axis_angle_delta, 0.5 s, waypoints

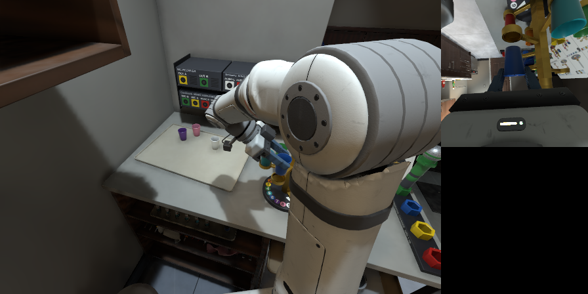R 403 -85 237, -27 -77 -57, 95 -32 0, 43. Base. Head -6 39. Camera 9 141 621, 77 -8 -63, -11 -99 0

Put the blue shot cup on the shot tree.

position: 0.0 0.0 -1.9; rotation: 0.99 -0.11 0.01 1.3; gripper: 3.8
base: -0.1 0.0 0.0
